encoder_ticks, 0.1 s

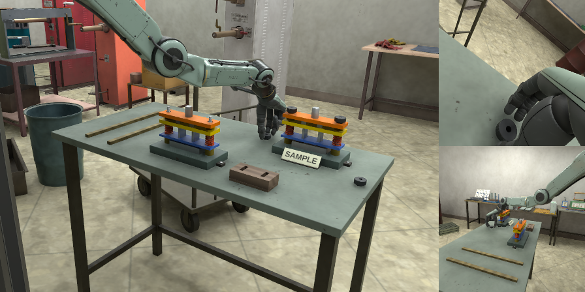R joints -21 39 45 17 -50 -29, 737 318 26, 0 0 -100, 74 68 0, 44, tips 19 25 149, 31 88 150, 8 88 149, -13 49 80. Torso joints 708. Base. Camera 218 -998 507, 24 90 -36, 97 -24 4
1812,2491,2559,2243,1478,1721,44,19,25,149,31,88,150,8,88,149,-13,49,80,708,0,0,2048

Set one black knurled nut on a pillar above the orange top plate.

1811,2494,2540,2247,1497,1714,44,19,25,149,31,88,150,8,88,149,-13,49,80,708,0,0,2048
